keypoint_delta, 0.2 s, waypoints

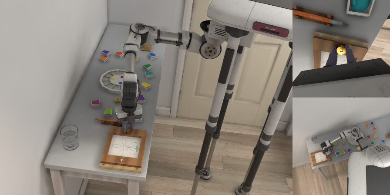R -25 1054 1081, 0 100 0, 94 0 33, 25. Base. Camera 1099, 3 63 78, 100 -5 0

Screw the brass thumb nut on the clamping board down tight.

R500499500490501486513500514 B500501500
